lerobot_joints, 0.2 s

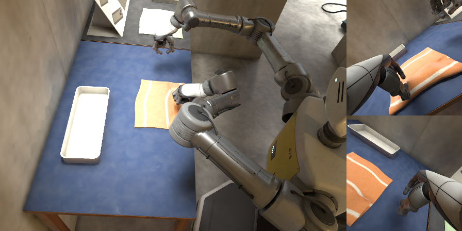R joints 43 78 -29 98 88 -72 12, 642 -467 123, -16 7 -98, 94 31 -13, 6, tips 17 35 122, 18 66 124, 7 47 80, -11 43 71. L joints 104 -2 -94 100 57 -101 137, 500 -247 67, 21 4 -98, -96 -20 -22, 5, tips 17 -35 122, 19 -67 124, 6 -46 80, -11 -44 71. Torso joints 603. Base. Camera 441 502 980, 7 -59 -80, -96 -25 10
{"right_j1.pos": 43.1, "right_j2.pos": 78.2, "right_j3.pos": -29.2, "right_j4.pos": 98.4, "right_j5.pos": 88.0, "right_j6.pos": -72.0, "right_j7.pos": 11.6, "right_grip.pos": 6, "right_thumb_x.pos": 17.1, "right_thumb_y.pos": 34.8, "right_thumb_z.pos": 122.0, "right_index_x.pos": 18.4, "right_index_y.pos": 66.4, "right_index_z.pos": 123.7, "right_middle_x.pos": 7.1, "right_middle_y.pos": 47.0, "right_middle_z.pos": 79.6, "right_ring_x.pos": -10.6, "right_ring_y.pos": 43.3, "right_ring_z.pos": 71.1, "left_j1.pos": 103.9, "left_j2.pos": -2.2, "left_j3.pos": -93.5, "left_j4.pos": 99.9, "left_j5.pos": 57.4, "left_j6.pos": -100.5, "left_j7.pos": 137.4, "left_grip.pos": 5, "left_thumb_x.pos": 17.1, "left_thumb_y.pos": -35.2, "left_thumb_z.pos": 122.4, "left_index_x.pos": 18.8, "left_index_y.pos": -66.7, "left_index_z.pos": 123.9, "left_middle_x.pos": 6.4, "left_middle_y.pos": -46.5, "left_middle_z.pos": 79.7, "left_ring_x.pos": -11.1, "left_ring_y.pos": -43.7, "left_ring_z.pos": 71.1, "t1.pos": 603.2, "forward.pos": 0.0, "left.pos": 0.0, "turn_left.pos": 0.0}

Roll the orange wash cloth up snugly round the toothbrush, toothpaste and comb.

{"right_j1.pos": 40.0, "right_j2.pos": 79.3, "right_j3.pos": -25.8, "right_j4.pos": 95.7, "right_j5.pos": 89.6, "right_j6.pos": -66.3, "right_j7.pos": 7.5, "right_grip.pos": 5, "right_thumb_x.pos": 17.0, "right_thumb_y.pos": 34.6, "right_thumb_z.pos": 122.0, "right_index_x.pos": 18.3, "right_index_y.pos": 66.1, "right_index_z.pos": 123.6, "right_middle_x.pos": 7.1, "right_middle_y.pos": 47.2, "right_middle_z.pos": 79.0, "right_ring_x.pos": -10.6, "right_ring_y.pos": 43.5, "right_ring_z.pos": 70.6, "left_j1.pos": 106.4, "left_j2.pos": -11.2, "left_j3.pos": -98.6, "left_j4.pos": 94.3, "left_j5.pos": 54.5, "left_j6.pos": -106.8, "left_j7.pos": 142.6, "left_grip.pos": 5, "left_thumb_x.pos": 16.6, "left_thumb_y.pos": -34.6, "left_thumb_z.pos": 122.6, "left_index_x.pos": 18.7, "left_index_y.pos": -66.4, "left_index_z.pos": 123.8, "left_middle_x.pos": 6.8, "left_middle_y.pos": -46.4, "left_middle_z.pos": 79.0, "left_ring_x.pos": -11.0, "left_ring_y.pos": -43.5, "left_ring_z.pos": 71.0, "t1.pos": 602.4, "forward.pos": -0.2, "left.pos": 0.0, "turn_left.pos": 0.0}
